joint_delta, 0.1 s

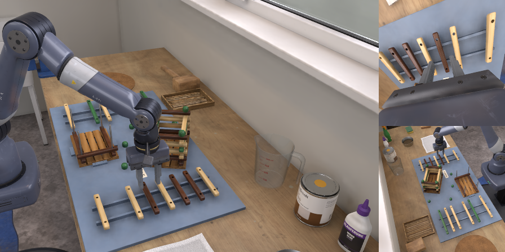R joints 36 40 77 0 62 -125, 474 -291 97, 0 0 -100, -100 0 0, 40. Torso joints 531. Base. Camera 237 -1071 794, 36 77 -53, 91 -41 2

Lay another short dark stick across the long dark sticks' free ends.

R500505502500492500500 B500500500
